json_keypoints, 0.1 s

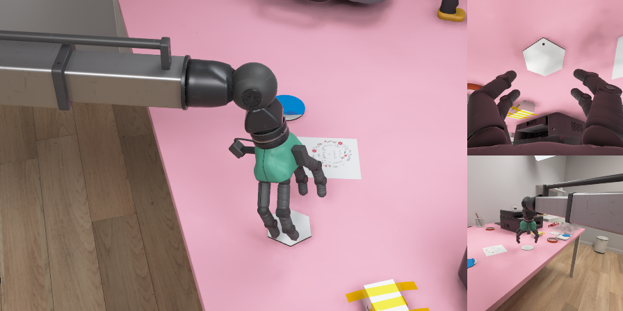R 862 340 53, 37 1 -93, -1 100 0, 92, tips 18 -54 147, 18 54 146, -18 54 146, -18 -54 146. Camera 1175 -428 976, -36 62 -70, 86 50 1
{"arm": {"points": [817.7, 339.0, 164.3, 863.3, 283.9, 52.9, 861.7, 395.7, 53.1], "thumb": [18.3, -53.9, 146.8], "index": [18.4, 53.9, 146.5], "middle": [-18.4, 53.7, 146.5], "ring": [-18.4, -53.8, 146.5]}}

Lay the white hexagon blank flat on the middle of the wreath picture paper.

{"arm": {"points": [817.5, 339.0, 157.0, 863.1, 283.7, 45.6, 861.5, 395.8, 45.7], "thumb": [18.4, -54.1, 146.8], "index": [18.4, 54.2, 146.4], "middle": [-18.4, 54.1, 146.4], "ring": [-18.4, -54.1, 146.4]}}
